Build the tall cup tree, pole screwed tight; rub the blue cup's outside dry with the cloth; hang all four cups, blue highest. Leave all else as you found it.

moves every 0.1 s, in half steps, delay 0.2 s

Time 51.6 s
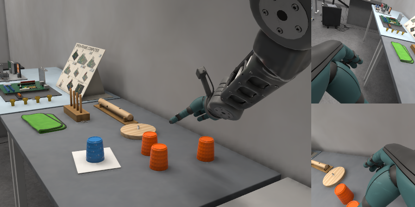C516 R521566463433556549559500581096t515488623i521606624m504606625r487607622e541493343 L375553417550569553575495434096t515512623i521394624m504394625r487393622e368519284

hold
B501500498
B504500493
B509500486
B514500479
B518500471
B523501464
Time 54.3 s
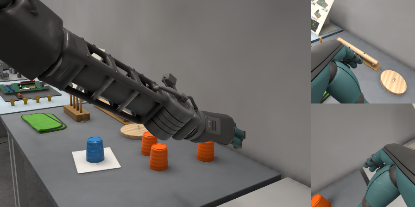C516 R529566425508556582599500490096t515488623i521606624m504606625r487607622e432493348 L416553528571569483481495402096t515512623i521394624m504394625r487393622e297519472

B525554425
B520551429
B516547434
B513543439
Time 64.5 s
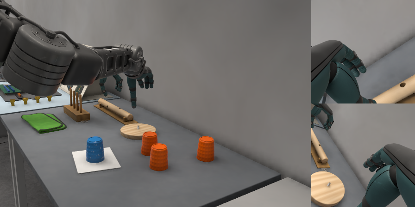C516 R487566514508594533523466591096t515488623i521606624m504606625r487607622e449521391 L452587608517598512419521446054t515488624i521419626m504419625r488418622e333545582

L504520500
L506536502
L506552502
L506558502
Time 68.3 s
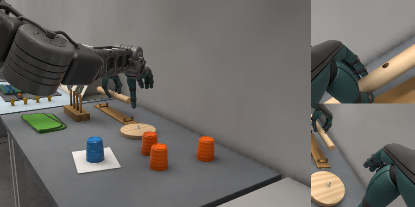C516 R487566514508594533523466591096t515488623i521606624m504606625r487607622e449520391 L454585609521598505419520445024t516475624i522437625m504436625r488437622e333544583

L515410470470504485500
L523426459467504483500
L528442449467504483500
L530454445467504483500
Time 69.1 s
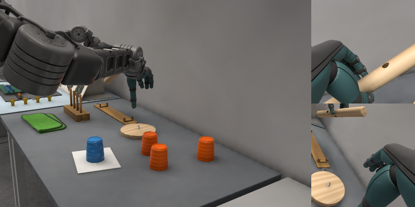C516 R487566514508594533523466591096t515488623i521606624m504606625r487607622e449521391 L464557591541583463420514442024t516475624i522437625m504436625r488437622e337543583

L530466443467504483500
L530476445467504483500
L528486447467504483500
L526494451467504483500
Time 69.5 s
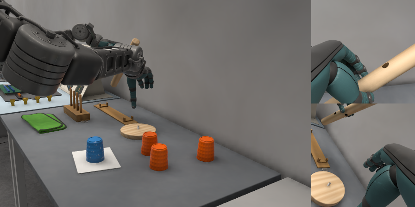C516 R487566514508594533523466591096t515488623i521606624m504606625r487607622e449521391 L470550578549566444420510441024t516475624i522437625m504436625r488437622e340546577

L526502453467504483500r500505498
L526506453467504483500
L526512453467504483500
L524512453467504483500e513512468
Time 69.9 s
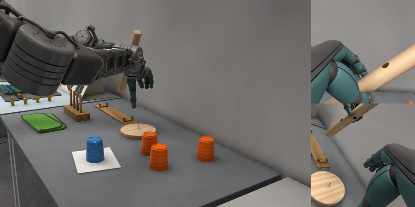C516 R487566514508594533523466591096t515488623i521606624m504606625r487607622e449521391 L476549568554545429419506442024t516475624i522437625m504436625r488437622e343549570

L524510453467504483500e513506476
L526512453467504483500e515506476
L526516453467504483500e521506467
L523530457470504485500e526510455
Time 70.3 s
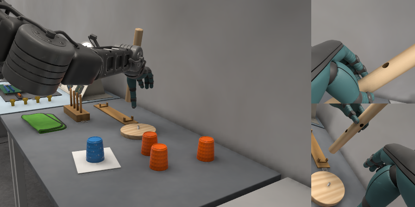C516 R487566514508594533523466591096t515488623i521606624m504606625r487607622e449520391 L481550558556520419418502444024t516475624i522437625m504436625r488437622e346551565

L517548467476502489500
L511558478484502493500
L504550490
L502532498
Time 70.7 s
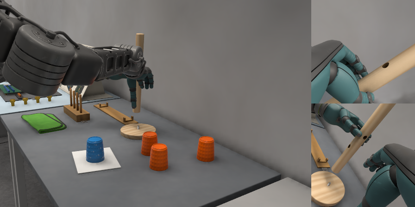C516 R487566514508594533523466591096t515488623i521606624m504606625r487607622e449521391 L485558550555501416416500445024t516475624i522437625m504436625r488437622e351553554

L500514502
hold
R500500500 L500500500
hold
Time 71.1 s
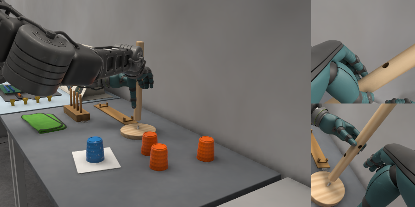C516 R487566514508594533523466591096t515488623i521606624m504606625r487607622e449521391 L485562550555500416416500445024t516475624i522437625m504436625r488437622e353553552

L500502500
L500504498
L500506496
L500510494500500498500
L498512492
L498512492e500500498
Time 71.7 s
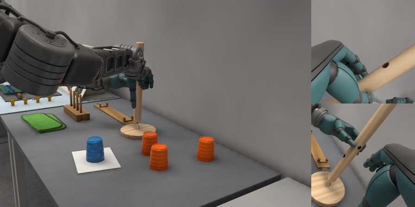C516 R487566514508594533523466591096t515488623i521606624m504606625r487607622e449521391 L485563550555500416416500445024t516475624i522437625m504436625r488437622e353553551

L500510492500500498500e500498504
L500508496e500498506
L500506498e500500504
hold
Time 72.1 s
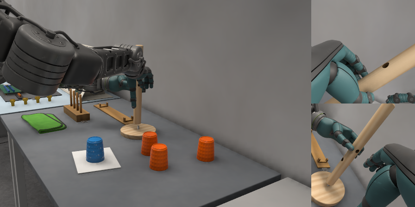C516 R487566514508594533523466591096t515488623i521606624m504606625r487607622e449521391 L485566548555499416416501445024t516475624i522437625m504436625r488437622e353553551

hold
hold
L500500500
hold
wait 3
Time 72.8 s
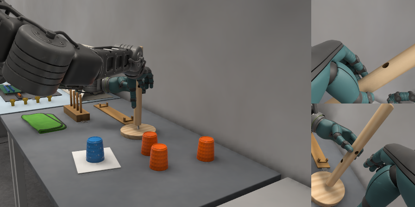C516 R487566514508594533523466591096t515488623i521606624m504606625r487607622e449521391 L484566548555499416416501445024t516475624i522437625m504436625r488437622e353553551

L502502502
L502504504i498514496m501503499
L502504506
L502504506
L502506506
L504506506
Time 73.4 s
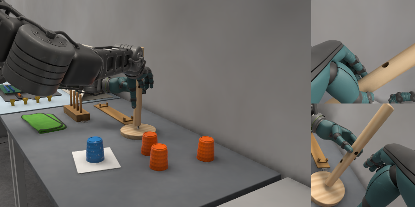C516 R487566514508594533523466591096t515488623i521606624m504606625r487607622e449521391 L485567549555499416416501445024t516475624i520437626m505436625r487437622e354553551

L504506506
L504504506
L502504506
L502508504
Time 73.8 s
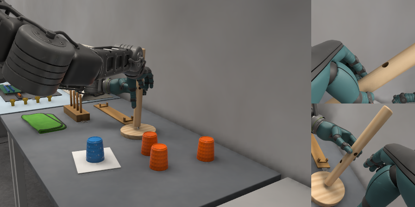C516 R487566514508594533523466591096t515488623i521606624m504606625r487607622e449521391 L485568550555499416416501445024t516475624i520436626m505436625r487437621e355552551

L500510502
L498512500e500498508
L498500500500500500500e500500500
hold
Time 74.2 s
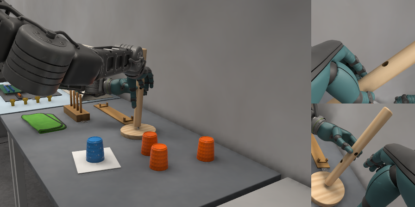C516 R487566514508594533523466591096t515488623i521606624m504606625r487607622e449521391 L486569551555499416416502445024t517475624i520436626m505436625r487438621e356551552

hold
Lt499477493i500515495
hold
hold
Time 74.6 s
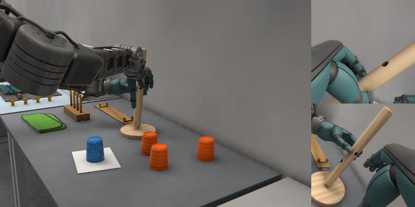C516 R487566514508594533523466591096t515488623i521606624m504606625r487607622e449521391 L486568551555499416416502445024t517475624i520436626m505436625r487438621e356551551

L500498502502500502500
L500496502
L498496500502500498500
L496494496500500492500e496502498
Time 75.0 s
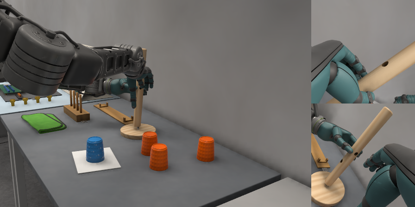C516 R487566514508594533523466591096t515488623i521606624m504606625r487607622e449521391 L486568551555500416416501445024t516475624i520436626m505436625r487438621e356551552

L496496494500500490500e496502500
L496498496502500492500
hold
hold
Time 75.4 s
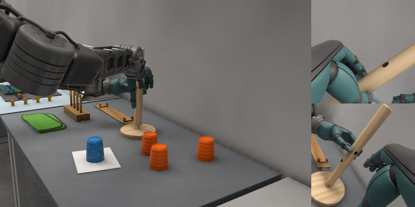C516 R487566514508594533523466591096t515488623i521606624m504606625r487607622e449521391 L485568550555498416416506445024t516475624i520436626m505436625r487437621e355552552

hold
L500498500
hold
L500500498498500500500
L500500498
L500498498498500502500
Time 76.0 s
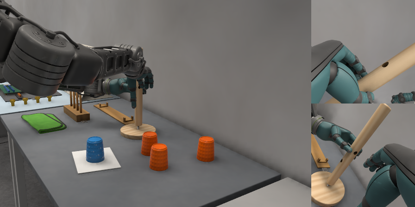C516 R487566514508594533523466591096t515488623i521606624m504606625r487607622e449521391 L485568550555498416417507445024t516475624i520436626m505436625r487437621e355552551

L500498498
hold
hold
Lt499477493m499503499
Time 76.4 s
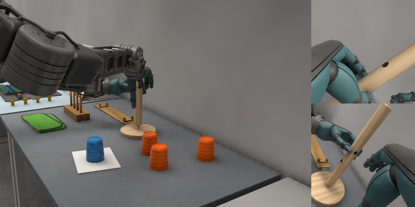C516 R487566514508594533523466591096t515488623i521606624m504606625r487607622e449521391 L485568550555497416416505445024t516475624i520436626m505436625r487437621e355552551

hold
hold
hold
L500502500
L502504500
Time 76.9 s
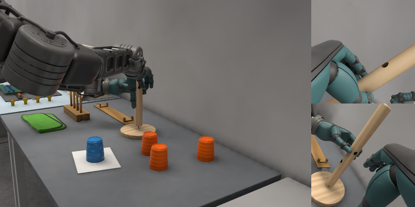C516 R487566514508594533523466591096t515488623i521606624m504606625r487607622e449521391 L485568550555497416416505445024t515475624i520436626m504436625r487437622e355552551

L502504502
L502504502e502496508
L500506500e500496510
L498510500e500496508
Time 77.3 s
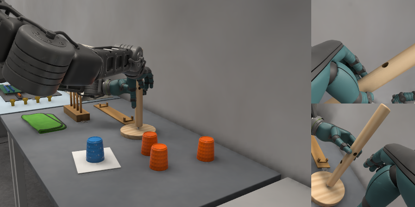C516 R487566514508594533523466591096t515488623i521606624m504606625r487607622e449521391 L485568550555497416416505445024t515475624i520436626m504436625r487437622e355552552

L498512500e502498502
L498500500e500502498
Le498504498
hold
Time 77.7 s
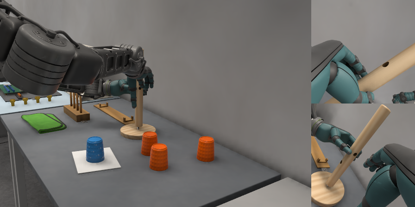C516 R487566514508594533523466591096t515488623i521606624m504606625r487607622e449520391 L485568550555497416416506445024t516475624i520436626m504436625r487437621e355551552

L500500500
hold
hold
L496500500
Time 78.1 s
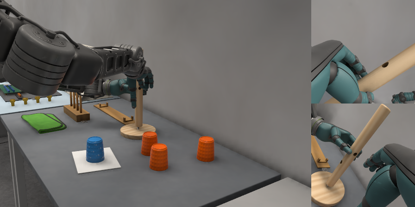C516 R487566514508594533523466591096t515488623i521606624m504606625r487607622e449521391 L485568550555497416416505445024t515475624i520436626m504436625r487437622e355552552

L494500500
hold
hold
hold
hold
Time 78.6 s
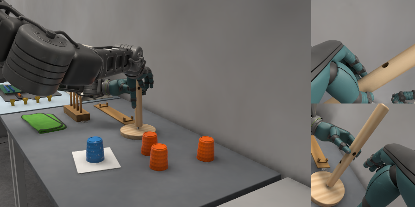C516 R487566514508594533523466591096t515488623i521606624m504606625r487607622e449521391 L484568550555497416416505445024t515475624i520436626m504436625r487437622e354552552

hold
L500498500
L500496500
hold
Li500516494
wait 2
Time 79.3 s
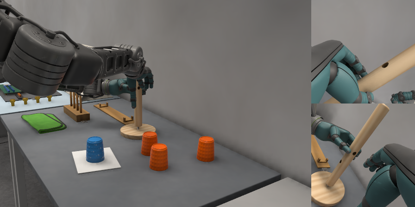C516 R487566514508594533523466591096t515488623i521606624m504606625r487607622e449521391 L484568550555497416416505445024t515475624i520436626m504436625r487437622e354552553

L498498498
hold
L498500498
hold
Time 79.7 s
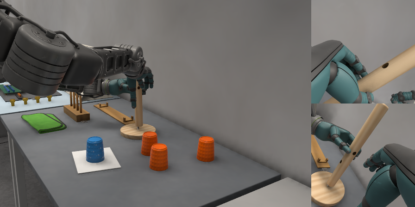C516 R487566514508594533523466591096t515488623i521606624m504606625r487607622e449521391 L484568549555497416416505445024t515475624i521437626m504436625r487437622e354552552

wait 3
L502498502
L504496502498500504500
L506496504498500506500
L506500506498500508500
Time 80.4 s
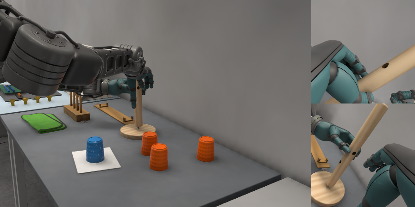C516 R487566514508594533523466591096t515488623i521606624m504606625r487607622e449521391 L484568549555497416416505445024t515475624i521437626m504436625r487437622e354552553

hold
hold
hold
hold
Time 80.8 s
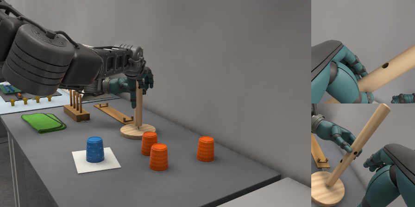C516 R487566514508594533523466591096t515488623i521606624m504606625r487607622e449521391 L485568550555498416416501445024t515475624i521437626m504436625r487437622e354552554

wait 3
L500502498
L500504498
L500504500
L500506500
L500508500
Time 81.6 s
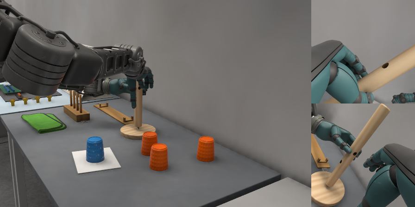C516 R487566514508594533523466591096t515488623i521606624m504606625r487607622e449521391 L485568550555498416416501445024t515475624i521437626m504436625r487437622e354552554

L498510500t501477493
L498500500
hold
hold
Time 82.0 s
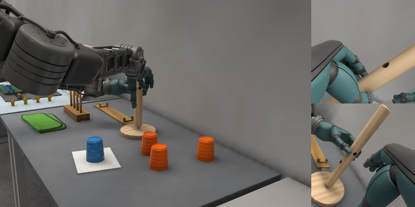C516 R487566514508594533523466591096t515488623i521606624m504606625r487607622e449521391 L485568550555498416416501445024t515475624i521437626m504436625r487437622e354552554

L500500500
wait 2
L500498500
hold
L500496502
L502496504
hold
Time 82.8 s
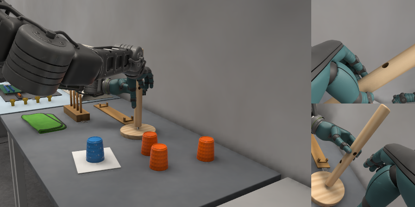C516 R487566514508594533523466591096t515488623i521606624m504606625r487607622e449521391 L485568550555499416416501445024t515475624i521437626m504436625r487437622e354552554

L502498502
hold
hold
hold
hold
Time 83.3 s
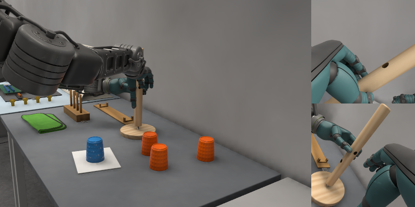C516 R487566514508594533523466591096t515488623i521606624m504606625r487607622e449521391 L485568550555498416416501445024t515475624i521437626m504436625r487437622e354552554

hold
L502500500
hold
L502502502
hold
L500502500
L500502500
L500504500
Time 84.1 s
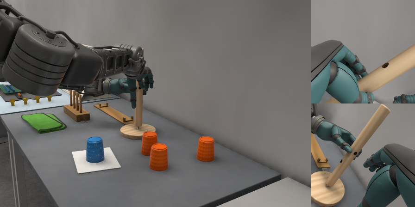C516 R487566514508594533523466591096t515488623i521606624m504606625r487607622e449521391 L485568551555498416416501445024t515475624i521437626m504436625r487437622e355551554

hold
L500502500
hold
hold
